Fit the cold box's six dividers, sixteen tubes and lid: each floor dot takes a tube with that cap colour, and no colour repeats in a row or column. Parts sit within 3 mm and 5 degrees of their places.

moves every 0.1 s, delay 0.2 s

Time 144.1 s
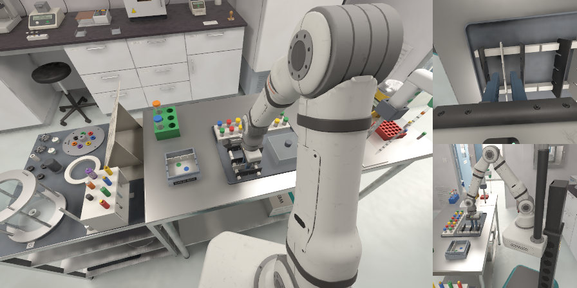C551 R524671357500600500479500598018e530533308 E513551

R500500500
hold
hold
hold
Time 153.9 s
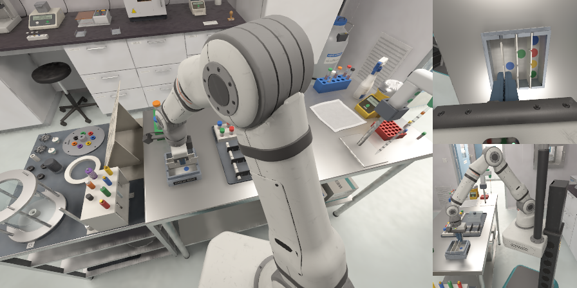C551 R463657351501600500476500597001e503533298 E513551

hold
R501503500
R501506501
R500509501
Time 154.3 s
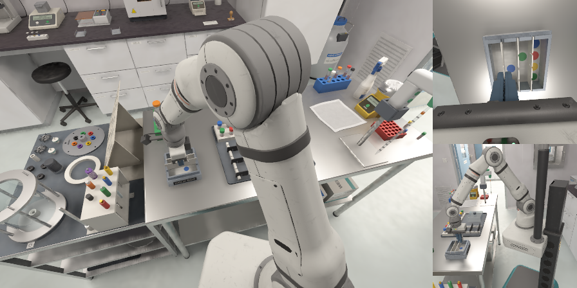C551 R462657351500600500476500597001e502533298 E513551

R500510500
R500514499
R500517500
R500517500
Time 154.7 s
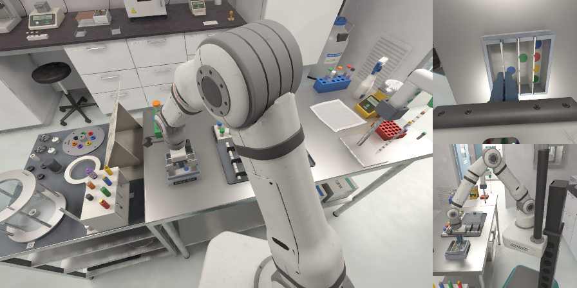C551 R462662351500600500476500597001e501535300 E513551

R500514500
R500510500
R500506500
hold
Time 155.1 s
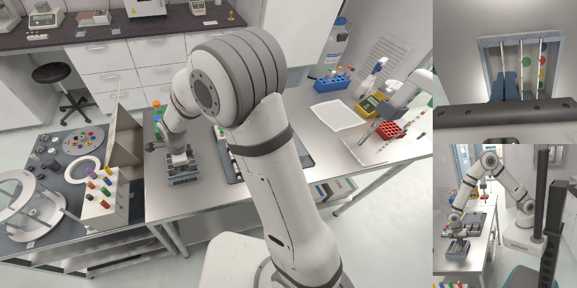C551 R462668351500600500476500597001e498538303 E513551

R500501500
R500501500
hold
R500501500499500500512
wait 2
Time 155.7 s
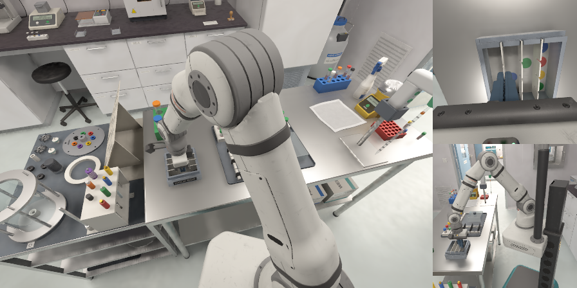C551 R462668351500600500476500597001e498538304 E513551

hold
R500498500
R500491500
R503483501
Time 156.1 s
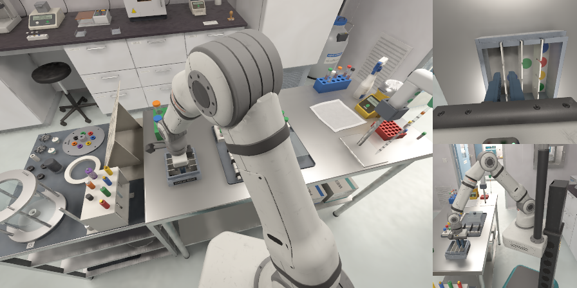C551 R462668351500600499476501597013e498538304 E513551

R515481503
R531484507500501500505
R544491511
R550498512500501500500
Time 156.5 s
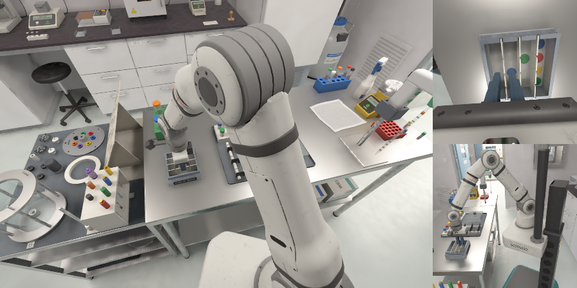C551 R466663352500600499476501597013e504534301 E513551

R552502512
R553503512
R553502513501501500500
R552502513
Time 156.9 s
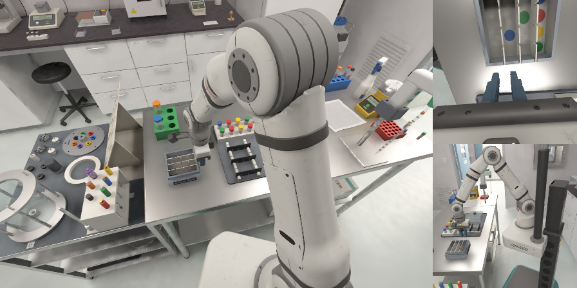C551 R483661356500600499477501597018e512532302 E513551

R552502512500501499500
R550502512
R542502510
R531501507
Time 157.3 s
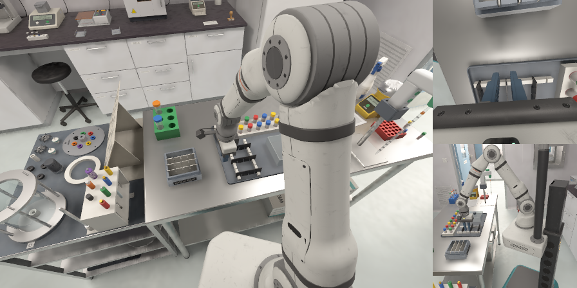C551 R505662361499600500478500598018e522531304 E513551

R519501504
R510500502
R504500501
R501500500500501500500
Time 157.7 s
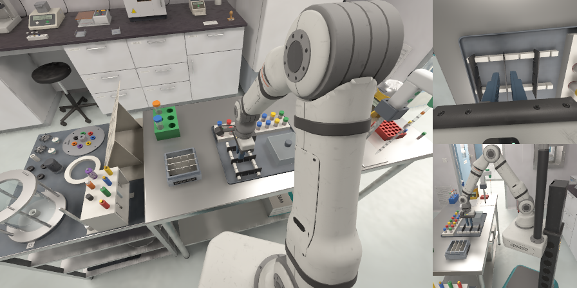C551 R519663364500600499478500598018e528531306 E513551

R500500500
hold
R499501500
R499506500
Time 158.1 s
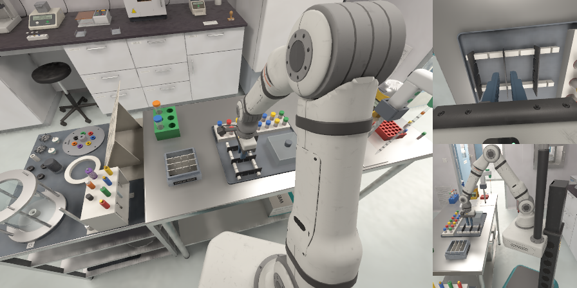C551 R520663364500600499479500598018e528531306 E513551

R499512500501499500500
R500516500
R500517500
R500513500
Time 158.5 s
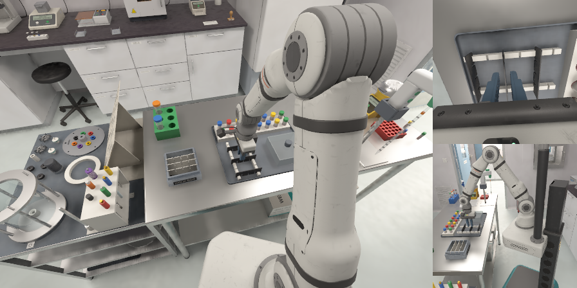C551 R519667364500600500478500598018e528533309 E513551

R500508500500501500482
R500504500
hold
hold
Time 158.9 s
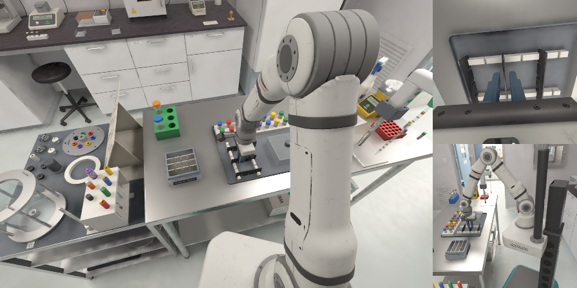C551 R519671364500600500479500598011e527535312 E513551

R500500500
hold
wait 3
R500496500
R500490500
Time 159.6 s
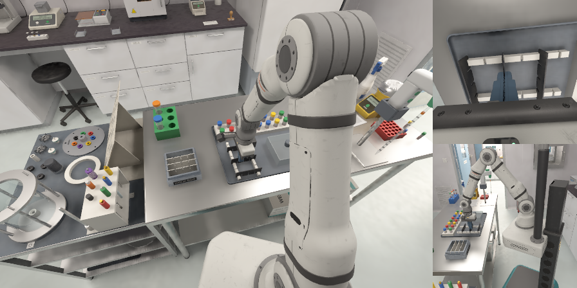C551 R519672364500600500479500598001e527535312 E513551

R500481500
R498475499500499500500
R491471498500493500500
R483473496500487500500
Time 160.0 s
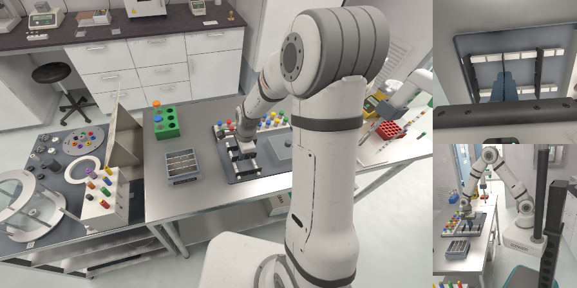C551 R519666364500600500479500598001e528534309 E513551

R476482495500483499500
R473492495500482499500
R472498495500481500500
R473500495500481501500
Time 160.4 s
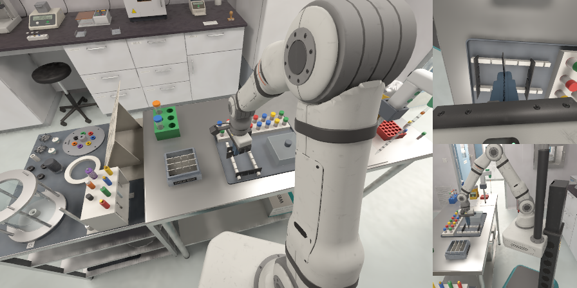C551 R510657362501600500458500591001e525529301 E513551

R473500495500480500500
R472500495500480500500
R472500495500480500500
R473500494500481500500
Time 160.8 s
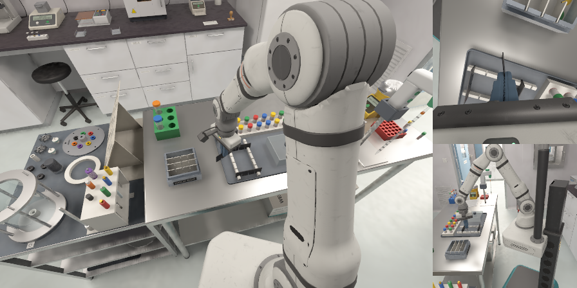C551 R501657361501600501437500578001e521529301 E513551

R473500495500481500500
R472500495499481500500
R472499495499481501500
R472499494500480501500
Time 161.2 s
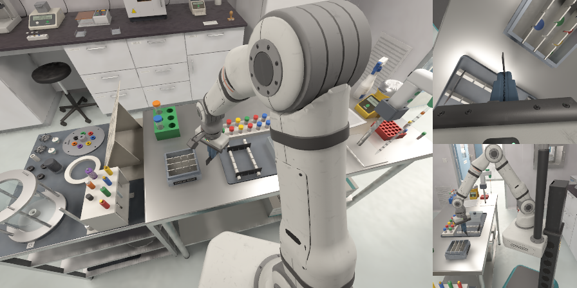C551 R488657359501600500416500555001e515531300 E513551

R473499495500480500500
R472500495500481500500
R472500495500481500500
R473500494500481500500
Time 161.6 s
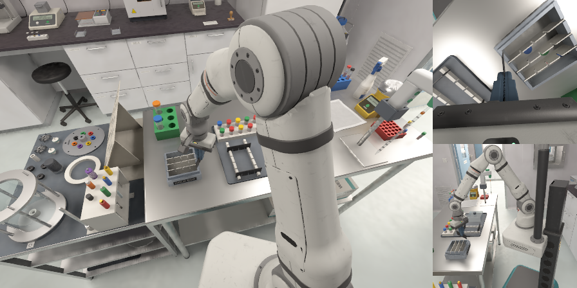C551 R476657357500600500404500529001e509532300 E513551

R473499494500480500500
R472500495500480501500
R472500495500481501500
R474500495500482500500
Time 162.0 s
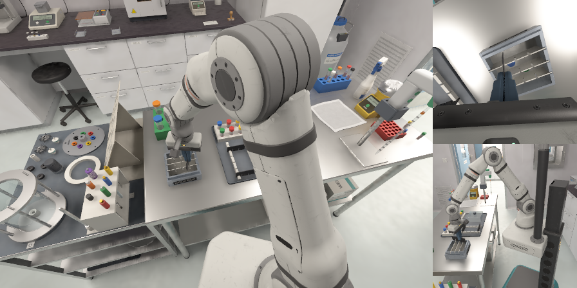C551 R466657355500600500400500505001e505533300 E513551

R478499496500484500500
R483499497500488500500
R489500498500492500500
R494500499
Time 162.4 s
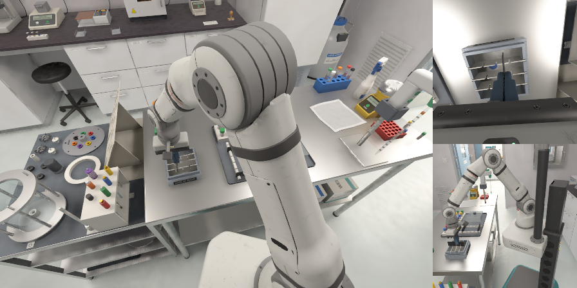C551 R456657353500600500402500481001e500535299 E513551

hold
R500499500500500501500
hold
hold
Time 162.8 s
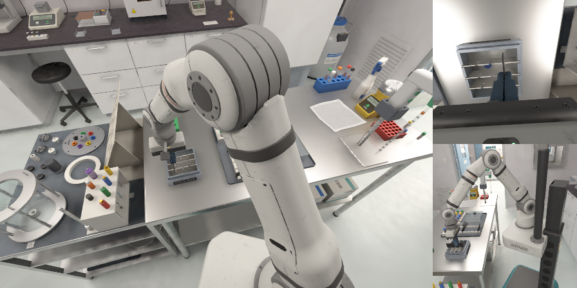C551 R454657353500600500403500476001e498536299 E513551

R500504500499500499500
R501508499498500499500
R500510499
R501511500
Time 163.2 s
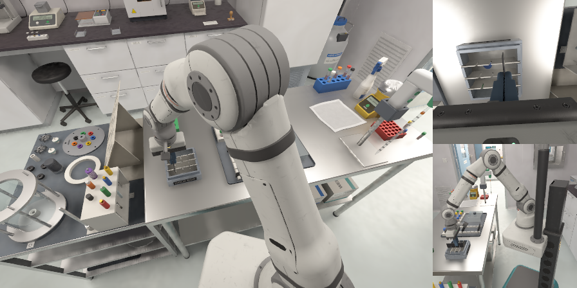C551 R454658353500600499403500476001e498537300 E513551

R500514500
R500517500
R500517499
R500514499
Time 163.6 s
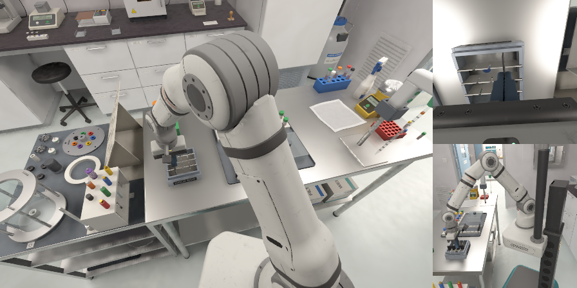C551 R454664353501600498403500476001e496539303 E513551

R500509500
R500506500
R500503500
hold
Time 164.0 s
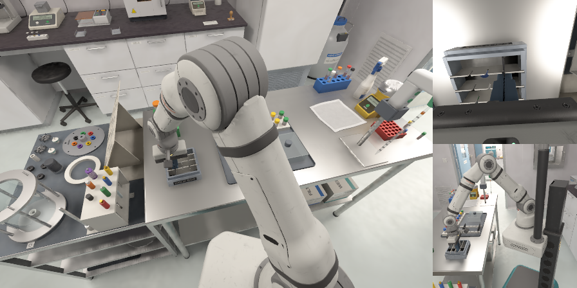C551 R454668353500600498403500476001e495541304 E513551

hold
R500502500499500500512
hold
hold
hold
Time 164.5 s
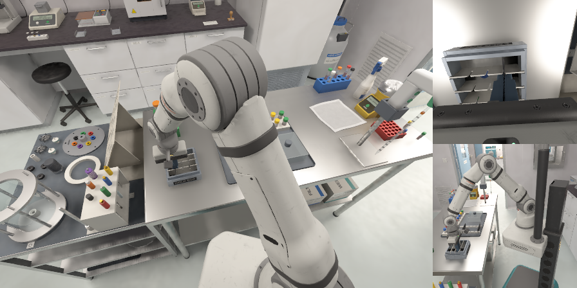C551 R454668353500600499403500476003e494541305 E513551

R500494500
R500486500
R505481502500503500500
R513481505501509500500
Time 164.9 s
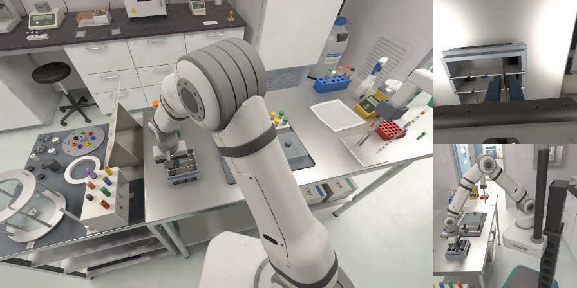C551 R454668353500600498403500476013e494541305 E513551

R521487509500515499505
R525494511500518499500
R525499512500519500500
R526501512500520500500
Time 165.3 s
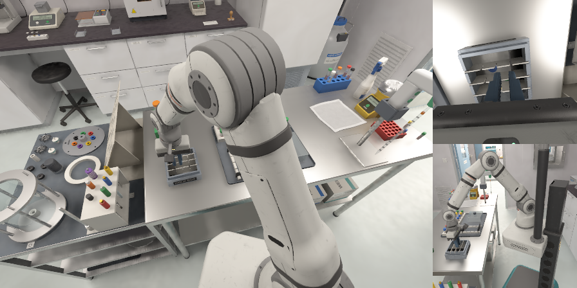C551 R459661355500600499401500487013e499537303 E513551

R526501512500520500500
R526501512500519500500
R526501512500519500500
R526501511500520499500
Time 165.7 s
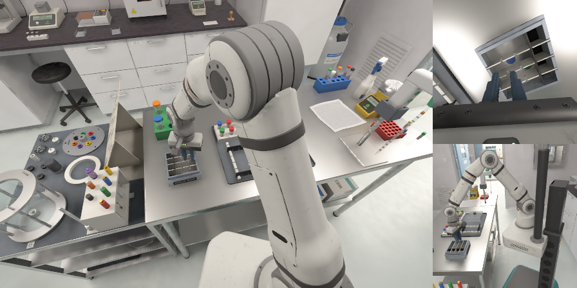C551 R471661360500600498402500518018e506536305 E513551

R526501511500520499500
R526500512501519500500
R526500512501519500500
R526501512500519500500
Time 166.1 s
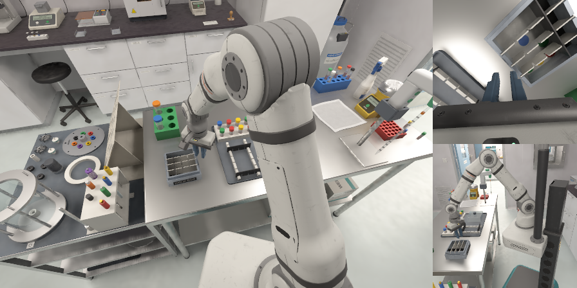C551 R482662364500600498411501545018e511536307 E513551

R526501512500519500500
R526501512500519500500
R526500511500520499500
R525501512500520499500
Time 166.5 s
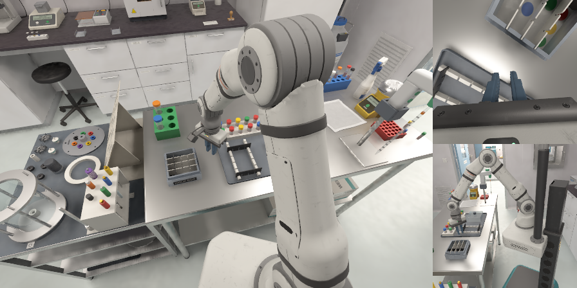C551 R491662369499600499424500565018e515536309 E513551

R525501512501519500500
R526501512501519500500
R526501511500519500500
R526501512500519500500
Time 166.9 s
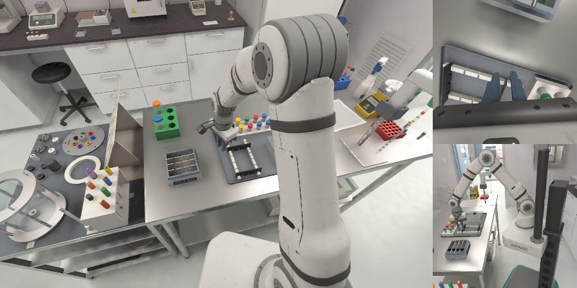C551 R502663373500600499445500583018e520536312 E513551

R523501511500517500500
R519500508500514500500
R513500505500510500500
R508500504500506499500
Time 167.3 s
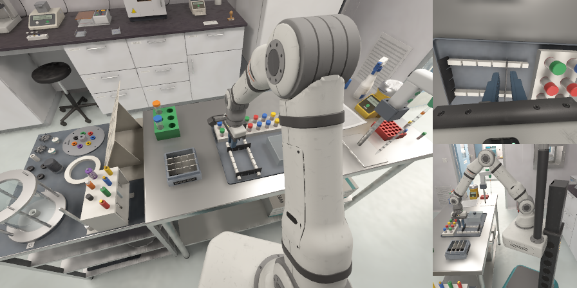C551 R513663378499600499471500596018e525537315 E513551

hold
hold
hold
hold
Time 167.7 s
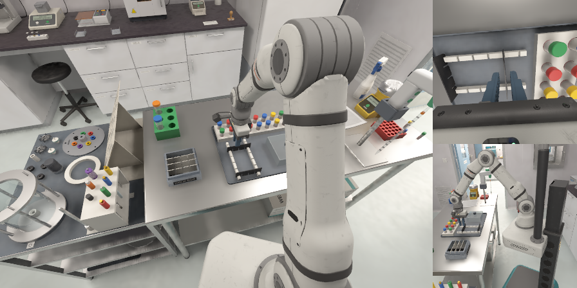C551 R516663380500600499478501598018e526538315 E513551

hold
R501506499501501500500
R501513499
R501518500
R500518500
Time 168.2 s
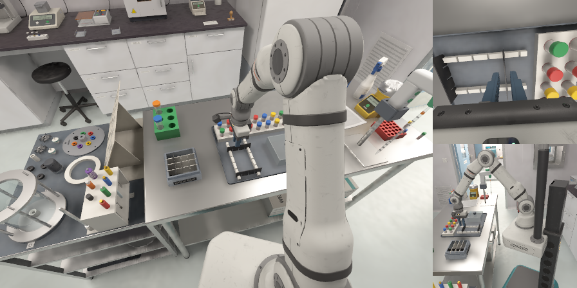C551 R516666379500600500479500598018e526539316 E513551

R500513500
R500508500500500500482
hold
R500502500
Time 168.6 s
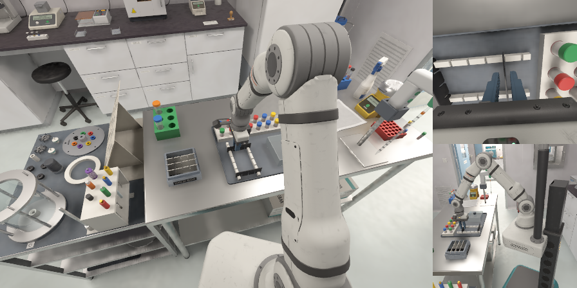C551 R516671379500600500479500598018e526541319 E513551

hold
hold
hold
hold
